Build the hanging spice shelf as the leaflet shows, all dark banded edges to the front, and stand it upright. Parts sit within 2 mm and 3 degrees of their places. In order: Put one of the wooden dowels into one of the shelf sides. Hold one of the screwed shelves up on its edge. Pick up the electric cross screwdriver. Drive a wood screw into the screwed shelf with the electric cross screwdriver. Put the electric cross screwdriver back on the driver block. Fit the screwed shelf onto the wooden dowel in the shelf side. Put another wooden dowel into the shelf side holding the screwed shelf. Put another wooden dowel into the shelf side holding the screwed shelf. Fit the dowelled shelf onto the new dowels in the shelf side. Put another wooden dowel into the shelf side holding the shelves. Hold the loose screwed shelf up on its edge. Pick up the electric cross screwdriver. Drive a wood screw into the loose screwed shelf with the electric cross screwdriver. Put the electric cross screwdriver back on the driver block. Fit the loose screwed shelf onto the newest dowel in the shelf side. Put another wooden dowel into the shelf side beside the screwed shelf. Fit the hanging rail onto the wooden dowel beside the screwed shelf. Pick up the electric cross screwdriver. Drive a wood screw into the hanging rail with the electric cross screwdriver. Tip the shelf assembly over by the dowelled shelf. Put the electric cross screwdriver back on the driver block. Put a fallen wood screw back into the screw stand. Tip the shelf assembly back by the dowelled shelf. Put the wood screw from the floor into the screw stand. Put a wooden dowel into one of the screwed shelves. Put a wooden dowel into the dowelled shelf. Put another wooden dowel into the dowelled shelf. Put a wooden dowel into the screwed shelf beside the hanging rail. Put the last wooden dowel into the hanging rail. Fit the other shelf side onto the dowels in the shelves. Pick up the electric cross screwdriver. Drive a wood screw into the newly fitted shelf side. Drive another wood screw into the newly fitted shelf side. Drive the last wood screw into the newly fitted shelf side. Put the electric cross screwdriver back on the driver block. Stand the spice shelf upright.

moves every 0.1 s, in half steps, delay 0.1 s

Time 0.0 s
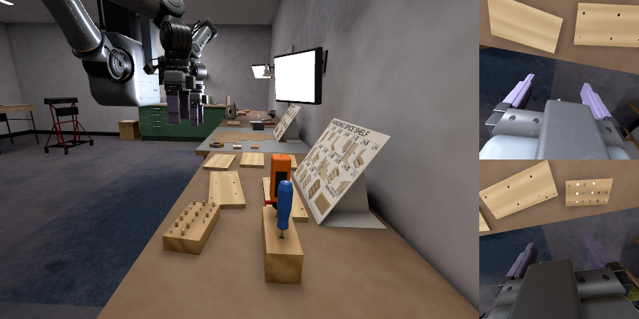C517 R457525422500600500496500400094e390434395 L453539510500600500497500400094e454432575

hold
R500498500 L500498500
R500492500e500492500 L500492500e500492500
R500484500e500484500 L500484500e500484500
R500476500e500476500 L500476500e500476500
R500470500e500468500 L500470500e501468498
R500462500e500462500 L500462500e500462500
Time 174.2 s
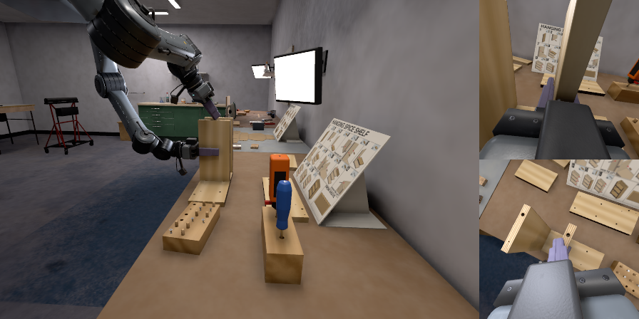C517 R479527472550581531553500415000e448479367 L481559469600500495495500400022e368500497

hold
R504526495 L502508501
R511528496 L506510501
R510528493
R505528494
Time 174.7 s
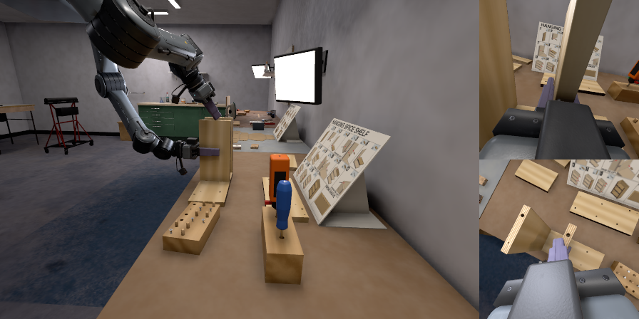C517 R479527472549581531553501415000e448479367 L481559470600501495495500400022e368499497

R494528495 L497510501
R482528496 L491510500
R482528496
R486528496
R500528496 L502510501
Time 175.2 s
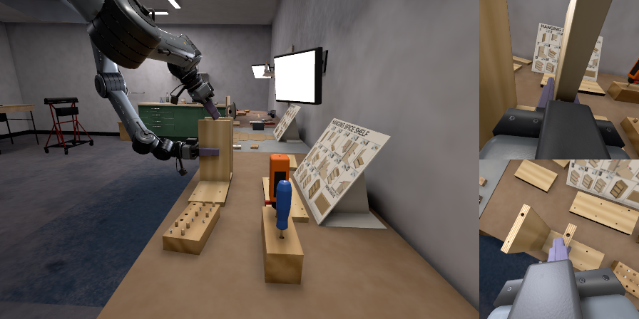C517 R479527472551580531552500415000e448479367 L481559470600500495495500400022e367500497

R511528494 L506510501
R511528494 L507510499
R505528494 L504510500
R494528495 L497510501
R482528496 L491510500
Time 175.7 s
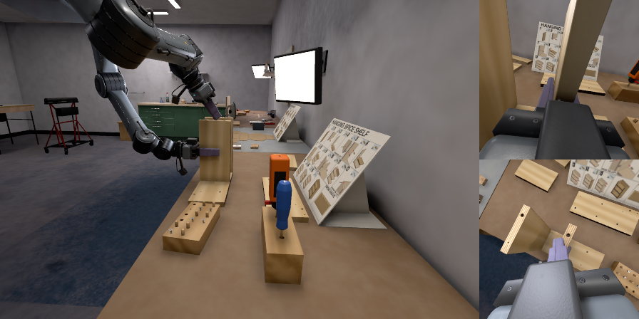C517 R479527472550581531553500415000e448479367 L481559470600500495495500400022e368500497

R480528495
R486528496
R500528496e505496503 L502510501
R511528494e507494503 L506510501
R511526494e504496502 L506510501
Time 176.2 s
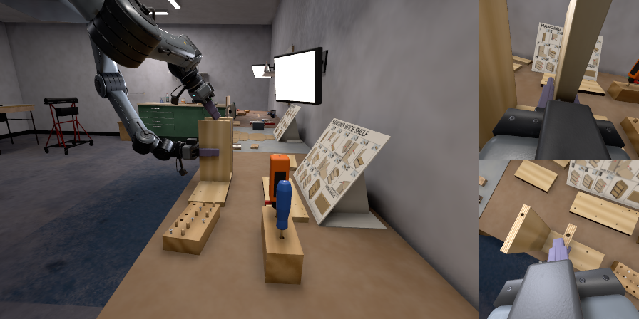C517 R479528472550581531553500415000e449478367 L481559470600501495495500400022e368500497

R505526494e502498501
R494526495e502500501 L497508501
R482526496e498502499 L491508500
R480526495e498502499
hold
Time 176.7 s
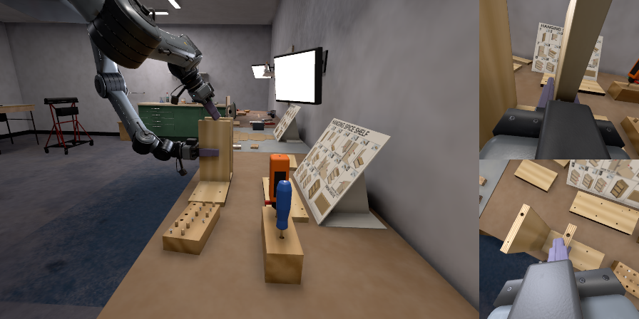C517 R479528472550581531552500415000e448479367 L481559469600500495495500400022e368500497

R493526497 L497508501
R498526495 L500508500
R500526496
L500508500
R498526495
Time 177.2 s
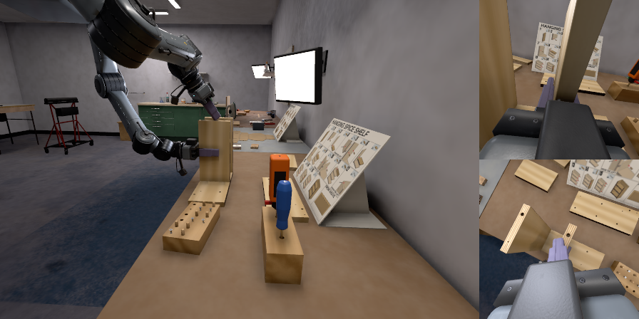C517 R479528472550581531553500415000e448479367 L481559470600500495495500400022e368500497

hold
L500508500
R504528495 L502510501
R510528493 L506510501
R510528493
R505528494 L504510500
R494528495 L497510501
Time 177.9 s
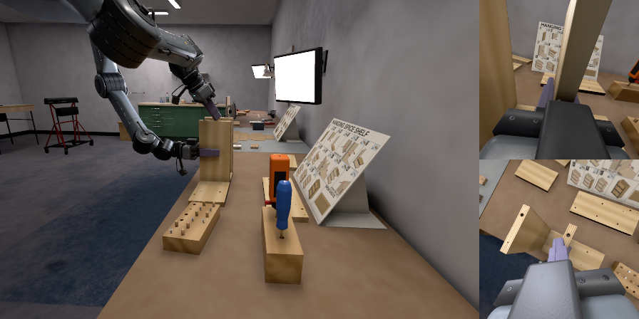C517 R479528472549581532553501415000e448479367 L481559470600501495495500400022e368500497

R482528496 L491510500
R480528495
R486528496
R500528496 L502510501
R511528494 L506510501
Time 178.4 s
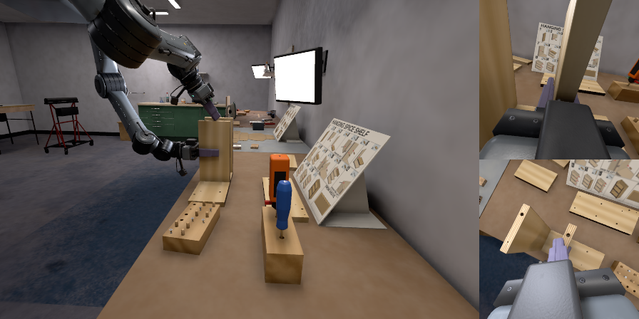C517 R479528472551580531553500415000e449479367 L481559470600500495495500400022e368500497

R511528494 L507510499
R508528493 L504510500
R494528493 L497510501
R483528494 L493510501
R482528496 L493510501
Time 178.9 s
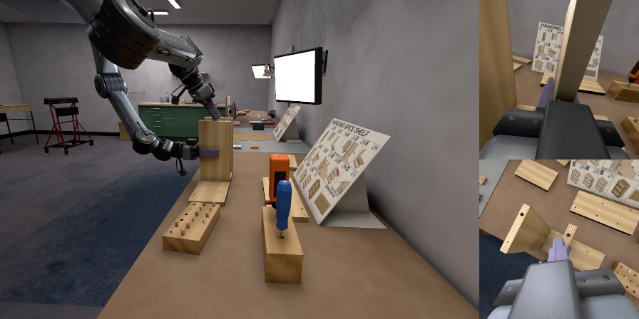C517 R479528472550581531553500415000e448479367 L481560469600500495495500400022e368500497

hold
R491530496e504496502 L497512501
R498530495e504496502 L500512500
Re499500502
hold
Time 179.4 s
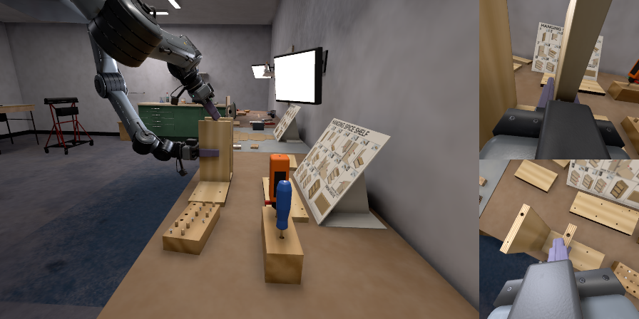C517 R479528472550581531553500415000e449478367 L481560470600500495495500400022e368500496

hold
R495492482 L500504500
R493460463498504504520 L500500500500500500523
R494454438501510498500
R490480409502514496500
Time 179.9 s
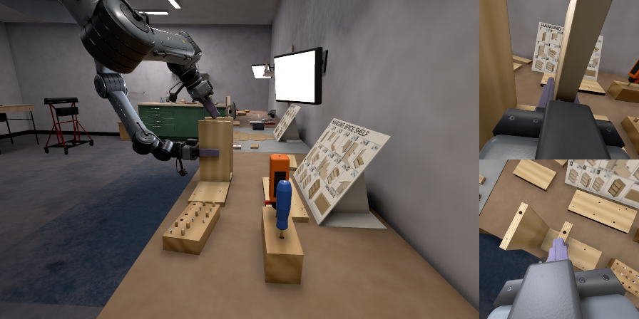C517 R478522467550581530551501414000e442484363 L481560470600500495495500400022e368500497

R488494393502516496500e487490405
R487496395503516495500e493474402
R489496396503516495500e500464401
R486498394502516496500e506450401
R489496396502516496500
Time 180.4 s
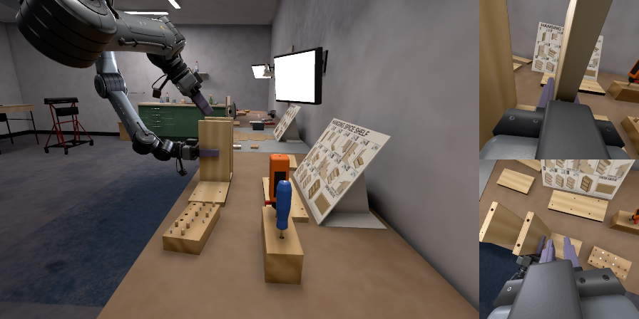C517 R474521438557578524538500408020e440476336 L481560469600500495495500400023e368500497

R488498399502516496500 L496502500
R488502413502514496500 L475502502
R490506427501512498500 L454502505
R491510434500510500500 L443502504e462498520
R488522432501512503500 L437502502e460496519
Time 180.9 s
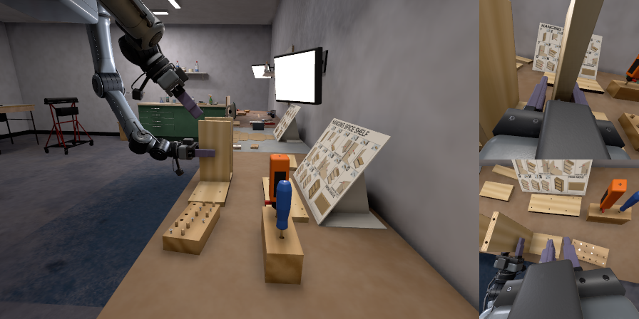C517 R471520414562576517526501403020e451451320 L474559470600500495495500400045e362499500

R491534430501516503500 L437500503
R489544429500516504500 L438496504504502500460
R488564426498518510500e530456525 L443484509514504504460
R489582429496522514500e500508500 L448472511521508508460
R485596442497522516500e470550475 L459464516528512511500
